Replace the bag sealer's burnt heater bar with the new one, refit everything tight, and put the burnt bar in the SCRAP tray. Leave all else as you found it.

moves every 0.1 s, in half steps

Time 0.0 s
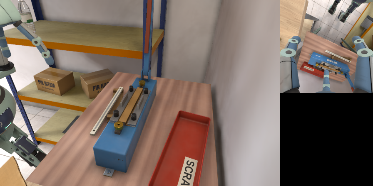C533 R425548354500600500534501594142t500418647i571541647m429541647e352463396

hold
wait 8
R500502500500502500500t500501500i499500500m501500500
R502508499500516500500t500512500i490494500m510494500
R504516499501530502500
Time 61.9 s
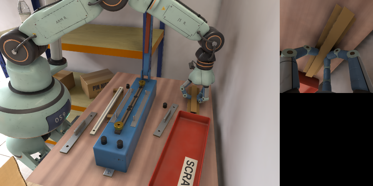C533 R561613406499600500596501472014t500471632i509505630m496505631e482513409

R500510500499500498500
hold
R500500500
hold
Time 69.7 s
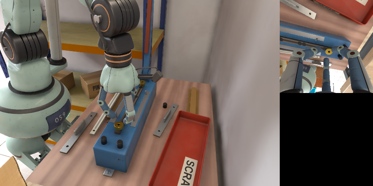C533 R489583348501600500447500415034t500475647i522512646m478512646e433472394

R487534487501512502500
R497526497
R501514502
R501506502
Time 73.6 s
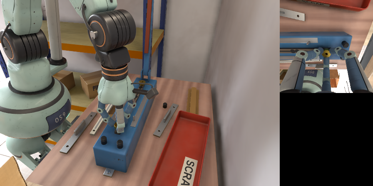C533 R487589345500600500436500424019t500483646i515509646m485509646e436473392

R500500500499390498500t500519490i477486485m525486484
R500500500500392500500
R500498500500390500500
R500498500500390500500
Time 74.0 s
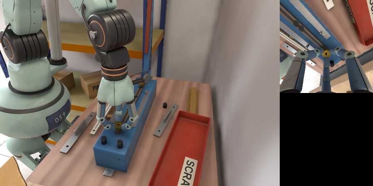C533 R487589346500600500512500401019t500483646i515509646m485509646e435473392

R500500500500392500500
R500500500500392500500
R500500500499390498500
R500500500499390498500
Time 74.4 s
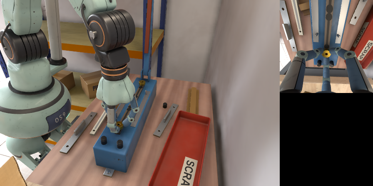C533 R487589346500600500574500433019t500483646i515509646m485509646e435473392

R500500500500392500500
R502500499500390500500
R502500499500392500500
R500500500498392501500
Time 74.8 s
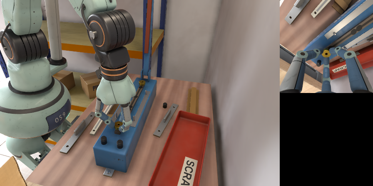C533 R487589345500600500598500518019t500483646i515509646m485509646e436473392

R500500500500390500500
R500500500500390500500
R500500500500392500500
R500500500500390500500
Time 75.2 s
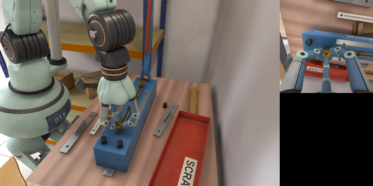C533 R487589345500600500553500584019t500483646i515509646m485509646e436473392

R500500500500390500500
R500500500499392498500
R500500500499392498500
R500500500500392500500
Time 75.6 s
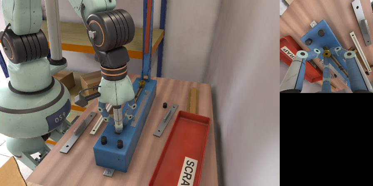C533 R487589345500600500485500599019t500483646i515509646m485509646e435473392

R500500500500398500500
R500500500500436500500
hold
R500500500500496500500
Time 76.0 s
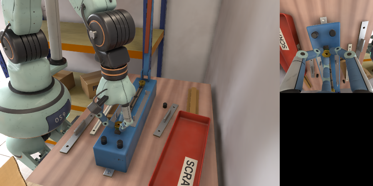C533 R487589345500600500440500580019t500483646i515509646m485509646e435473392

hold
hold
Rt500515492i482488489m519490489
R500500500500508500500t500505498i494496497m507496497
R500500500500546500500t500499500i501501500m499500500
